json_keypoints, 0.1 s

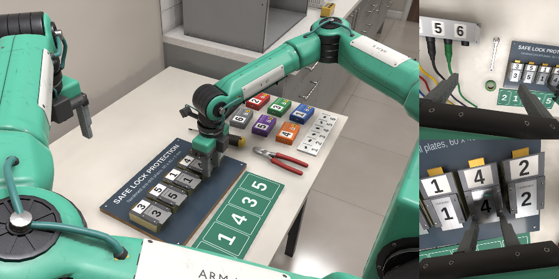R 584 -116 855, -1 0 -100, 5 -100 0, 39. L 680 233 1110, 0 0 -100, 0 -100 0, 110. Camera 158 517 1532, 45 -66 -61, -83 -56 0
{"right": {"points": [585.2, -116.2, 975.4, 582.8, -86.9, 855.4, 585.6, -145.8, 855.4]}, "left": {"points": [680.3, 232.9, 1230.0, 680.3, 167.9, 1110.0, 680.2, 297.9, 1110.0]}}

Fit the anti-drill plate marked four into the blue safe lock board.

{"right": {"points": [584.8, -117.1, 974.4, 582.8, -80.8, 854.5, 586.2, -152.6, 854.3]}, "left": {"points": [681.4, 233.0, 1229.3, 681.4, 168.1, 1109.3, 681.3, 298.1, 1109.3]}}
